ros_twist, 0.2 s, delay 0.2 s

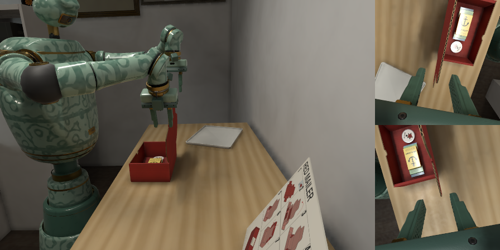R 501 -187 258, 0 32 -95, 100 0 0, 40. L 507 62 334, 0 0 -100, -100 1 0, 40. Base. Camera 665 -989 490, -10 95 -29, 100 9 -3

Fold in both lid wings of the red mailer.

right_twist: {linear: {x: 0.000, y: 0.000, z: 0.000}, angular: {x: 0.00, y: 0.00, z: 0.00}}
right_gripper: {position: 0.040}
left_twist: {linear: {x: 0.000, y: 0.000, z: 0.000}, angular: {x: 0.00, y: 0.00, z: 0.00}}
left_gripper: {position: 0.040}
cmd_vel: {linear: {x: 0.001, y: -0.004}, angular: {z: 0.01}}
